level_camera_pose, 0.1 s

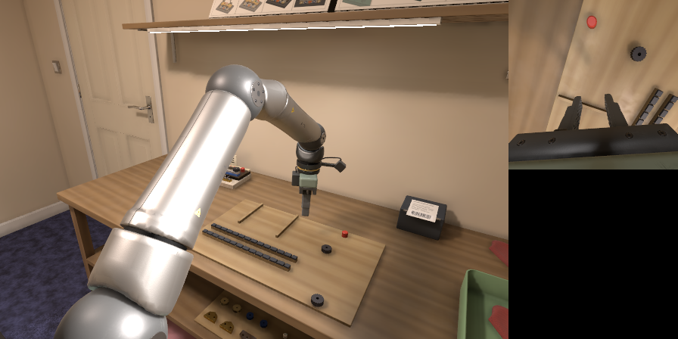R 154 452 794, -1 100 0, -13 0 -99, 36. Base. Camera 1343, 0 38 92, 100 0 0
R539613449499600500487500401036 B500500500

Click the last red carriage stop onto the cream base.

R553614446500600500502500400036
